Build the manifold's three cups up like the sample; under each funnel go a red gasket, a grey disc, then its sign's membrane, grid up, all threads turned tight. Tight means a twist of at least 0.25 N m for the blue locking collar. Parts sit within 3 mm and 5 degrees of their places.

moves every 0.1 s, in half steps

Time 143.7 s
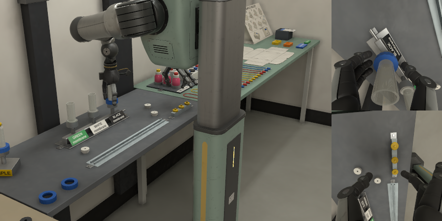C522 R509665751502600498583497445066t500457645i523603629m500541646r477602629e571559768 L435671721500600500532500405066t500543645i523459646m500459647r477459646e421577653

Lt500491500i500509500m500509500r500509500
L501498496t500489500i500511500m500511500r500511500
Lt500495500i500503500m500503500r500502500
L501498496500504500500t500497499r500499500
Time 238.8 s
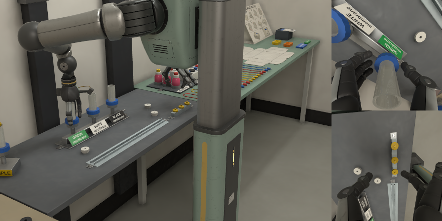C522 R509665751502600498583497445066t500457645i523603629m500541646r477602629e571558768 L399671668500600500512500401067t500543645i523459647m500458647r477460647e390572601

L500498497501412501500e501506501
L501500496500434500500e500500500
L500496497500464500500
L500498497500488500500
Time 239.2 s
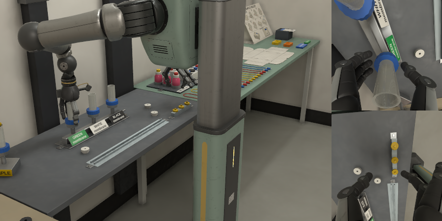C522 R509665751502600498583497445066t500457645i523603629m500541646r477602629e571558768 L399671668500600500550500414067t500543645i523459647m500458647r477460647e390573601

hold
hold
Lt500498500i500502500m500502500r500502500
L501498496500502500500t500495500i500505500m500505500r500505500
Lt500491500i500508500m500508500r500509500
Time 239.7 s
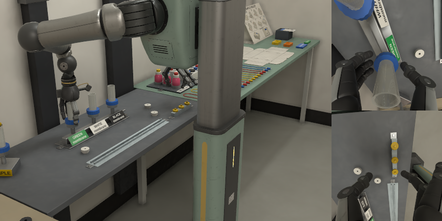C522 R509665751502600498583497445066t500457645i523603629m500541646r477602629e571558768 L399671667500600500550500413062t500540645i523461647m500461647r477462647e390573601

Lt500489500i500511500m500511500r500511500
Lt500496500i500502500m500503500r500500499
L501498499500506500500t500497499i500500499m500502499r500500499
L500498497500526500500t500490497i500502498m500506498r500502499
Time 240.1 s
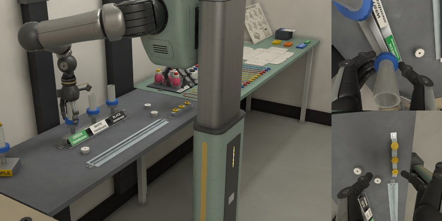C522 R509665751502600498583497445066t500457645i523603629m500541646r477602629e571558768 L399671668500600500546500411054t500535645i523466647m500464647r477467646e390572601

L500498497500550500500t500481495i500508498m500511498r500508499
L500498497501570499500m500512498r500508499e498484507
L500498500501582499500t500479495i500510499m500517498r500510499
L499498501501590501500m500518497r500511498
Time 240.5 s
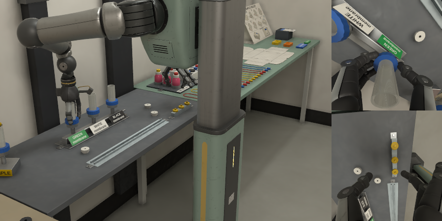C522 R509665751502600498583498445066t500457645i523603629m500541646r477602629e571558768 L399671667500600500493500400051t500533644i523474645m500464647r477470646e390570601

L499498501500598500500e498476510
L499498501500602500500t500478494i500505499
L500498503500602500500r500509498
L501498501500602500500e501474518
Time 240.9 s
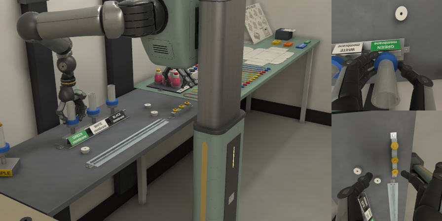C522 R509665751502600498583497445066t500457645i523603629m500541646r477602629e571558768 L399672667500600500426500433051t500533644i523474645m500465647r477471646e390565603

L501498501500602500500
L503498503500602500500
L503496503501602499500
L503496503501604499500e503474517
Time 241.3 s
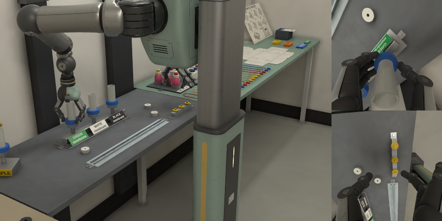C522 R509665751502600498583497445066t500457645i523603629m500541646r477602629e570558768 L399672667500600500400500505051t500533644i523474645m500465647r477471646e390560606

L503496503500602500500
L504496501500602500500
Re496500501 L504496501500602500500e501494507
L504496501500602500500
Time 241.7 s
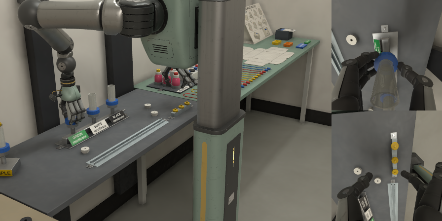C522 R509665751502600498583497445066t500457645i523603629m500541646r477602629e571558768 L399672668500600500432500573051t500533644i523474646m500464647r477471646e390555609

Re497500503 L506496500501602499500e500502503
L506496500500602500500
L506496500500600500500e500504503
L506498497500592500500
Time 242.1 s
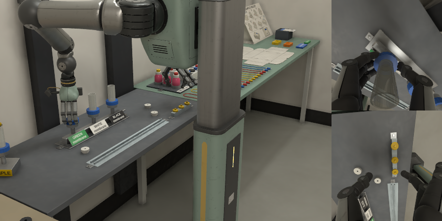C522 R509665751502600498583497445066t500457645i523603629m500541646r477602629e571558768 L399672668500600500501500600051t500533644i523474646m500464647r477471646e390555609

Re496500501 L506498497500580500500e499508496
L506496497500568500500
L504496496499556499500
L503498497500544500500
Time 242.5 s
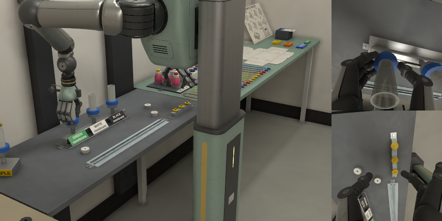C522 R509665751502600498583497445066t500457645i523603629m500541646r477602629e571558768 L399672668500600500546500589052t500533644i523472646m500464647r477472646e390555610

L503498497500534500500
L501496496500520500500i500508498
hold
Lt500479495i500510498r500505499
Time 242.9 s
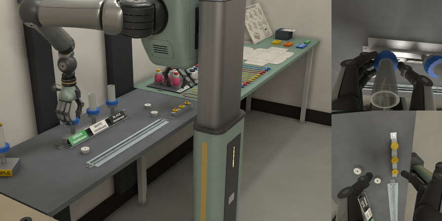C522 R510665751502600498583498445066t500457645i523603629m500541646r477602629e571558768 L400672668500600500555500583052t500533644i523471646m500464647r477473646e391554610

hold
Lt500484496i500507498m500514498r500504499
Lt500494499i500503500m500505500r500501500
L499496499t500501500i500499500m500499500r500499500
hold
L500496497i500499500m500499500r500499500
Lt500500499i500499500m500499500r500499500
Lt500502500i500497500m500497500r500497500
Lt500507500i500492500m500494500r500490500
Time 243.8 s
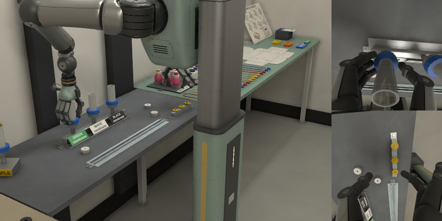C522 R509665751502600498583497445066t500457645i523603629m500541646r477602629e571558768 L399671668500600500556500583057t500536644i523469646m500461647r477470646e391554610

Lt500511500i500488500m500491499r500485500
Lt500512500i500486500m500490499r500485500
L500496497t500512500i500487500m500489499r500486500
L500486497t500512500i500487500m500488500r500488500
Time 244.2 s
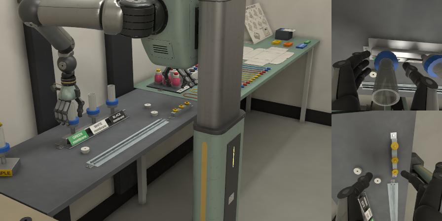C522 R509665751502600498583497445066t500457645i523603629m500541646r477602629e571558768 L399671668500600500556500583082t500549645i523453646m500449646r477453646e391554610

L501472499t500512500i500488500m500488500r500488500
L501458499t500512500i500488500m500488500r500488500
L501444499t500513500i500488500m500488500r500488500
L500432497t500512500i500488500m500489500r500488500
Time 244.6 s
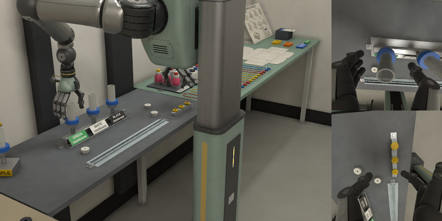C522 R509665751502600498583497445066t500457645i523603629m500541646r477602629e571558768 L399660668500600500556500583111t500562645i523438647m500434647r477438647e390548608

L500426497t500512500i500489500m500491500r500489500
L500436497t500509501i500491501m500494500r500492501
L501448499i500493500r500494500
L501464499t500505500
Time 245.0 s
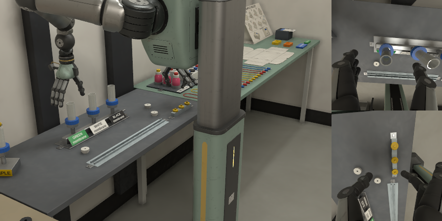C522 R510665751502600498583497445066t500457645i523603629m500541646r477602629e571558768 L399647668499600500556500583126t500573646i523426647m500426647r477427647e391540604

L500474497
L500486497r500499500
hold
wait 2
Li500495498r500496498
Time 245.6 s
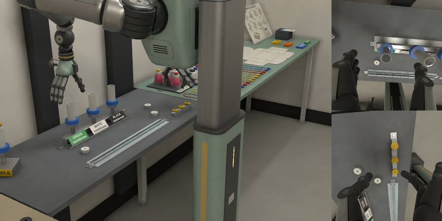C522 R509665751502600498583497445066t500457645i523603629m500541646r477602629e571558768 L399645668500600500556500583126t500576645i523426647m500426647r477426647e391538604

Li500486493r500486493
Li500486493r500486493
Li500479486r500481489
Li500482487r500487491
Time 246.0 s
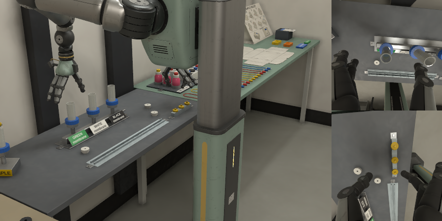C522 R509665751502600498583497445066t500457645i523603629m500541646r477602629e571558768 L399645668500600500556500583126t500576645i523407637m500426647r477408638e391538604

Lr500487490
Li500494496r500491493
Li500497498
L501500496t500498500m500502500
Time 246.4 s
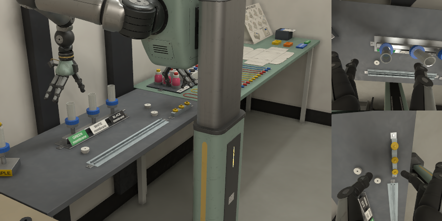C522 R509665751502600498583497445066t500457645i523603629m500541646r477602629e571558768 L399645668500600500556500583126t500576645i523397629m500426647r477397629e391538604

L506510489500496500500t500495500m500506500
L513522479500492500500t500492500m500509500
L518534469499490501500t500490500m500510500
L523546461499490501500t500490499m500510499
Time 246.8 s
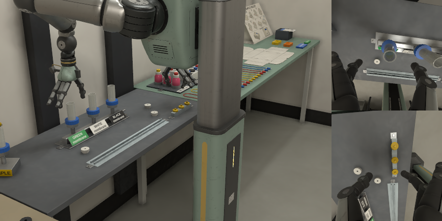C522 R509665751502600498583497445066t500457645i523603629m500541646r477602629e571558768 L402651663499600499551501586112t500566646i523397629m500437647r477397629e390541602

L528558454499490501500t500492499m500510499
L531568445499490501500t500493500m500504500
L532572444500490500500t500494500m500504500
L532570447500490500500t500502501i500501501m500507501r500501501
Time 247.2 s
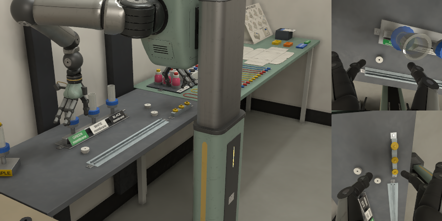C522 R509665751502600498583497445066t500457645i523603629m500541646r477602629e571558768 L409666652499600498544502590097t500559645i523397629m500444647r477397629e388550598

Re496498501 L529570447500490500500t500495501i500503503m500519500r500503503e496566470
L528568451500492500500t500501499i500501500m500501500r500501500e498566469
L523560458500490500500t500497499r500500499
L518548469500490500500t500497499i500498498r500498498
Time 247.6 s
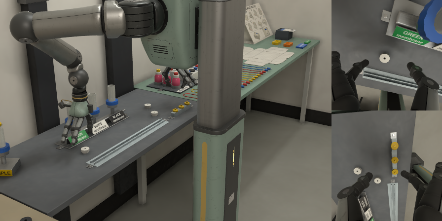C522 R509665751502600498583498445066t500457645i523603629m500541646r477602629e571558768 L414681643499600498537503593092t500558645i523399630m500449647r477399630e388563593

L512534480500490500500
L506524489501492501500t500498500
L503512494
L501502496500498500500
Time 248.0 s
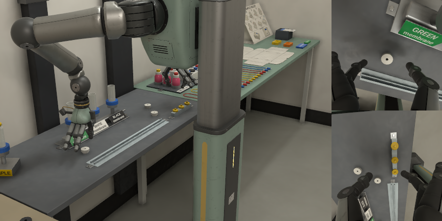C522 R509665751502600498583497445066t500457645i523603629m500541646r477602629e571558768 L415685641499600498533502594091t500555645i523397629m500447647r477397629e389567591

hold
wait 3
L500500500
hold
hold
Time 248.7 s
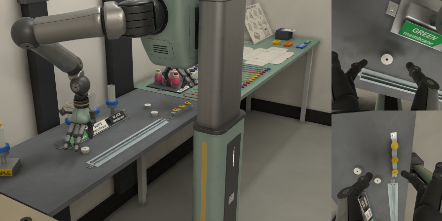C522 R509665751502600498583497445066t500457645i523603629m500541646r477602629e571558768 L415685641499600497532503595092t500556645i523397629m500447647r477397629e389567592

L501498499
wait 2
L501510496t500497500m500503500
L503522494t500493500m500507500e503524494
L503530494t500490500m500510500e506538489
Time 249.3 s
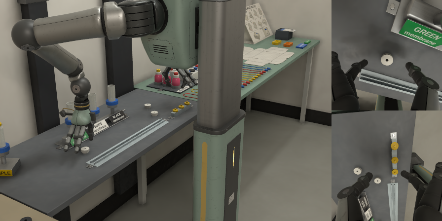C522 R509665751502600498583497445066t500457645i523603629m500541646r477602629e571558768 L416688641499600497532503595087t500554645i523397629m500449647r477397629e389570591

L501530496t500490500m500511500
L500522497t500492500m500512500
L501512499t500494500m500512500
Lt500495500m500512500
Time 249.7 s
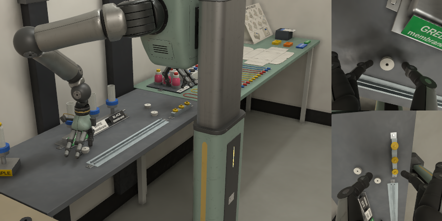C522 R509665751502600498583497445066t500457645i523603629m500541646r477602629e571558768 L416692641499600498532503595067t500545645i523397629m500461647r477397629e390574591

Lt500494500m500512500
L500500497t500492500m500512500
Lt500490500m500512500
Lt500488500m500505500
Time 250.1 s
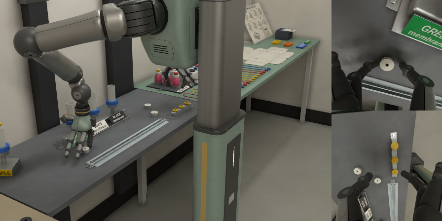C522 R509665751502600498583497445066t500457645i523603629m500541646r477602629e571558768 L416693641499600498532503595043t500537645i523397629m500476647r477397629e390575591

L501496499t500488500m500505500
L501488499t500488500m500504500
L501480499500498500500t500496499m500502499
L503466503500486500500t500493498i500503502m500512496r500502502
